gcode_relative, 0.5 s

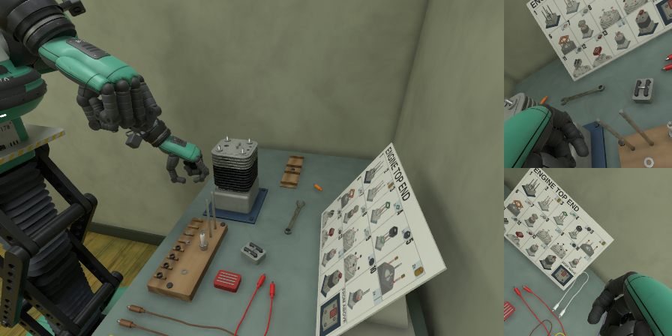R 503 -130 418, -1 -1 -100, 98 17 -1, 10, tips 18 29 106, 18 65 108, 7 43 74, -10 40 66, -21 39 60. L 445 132 163, 3 1 -100, -95 -32 -3, 9, tips 17 -30 106, 18 -64 108, 6 -44 74, -10 -40 66, -21 -39 60. Base. Camera 789 -455 582, -24 84 -49, 96 27 -1

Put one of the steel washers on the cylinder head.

T1 G91 G1 X0.0 Y0.0 Z0.0 A0.0 B0.0 C0.0 S9.2
T2 G91 G1 X5.0 Y-6.0 Z-29.8 A-0.3 B0.0 C20.7 S8.7
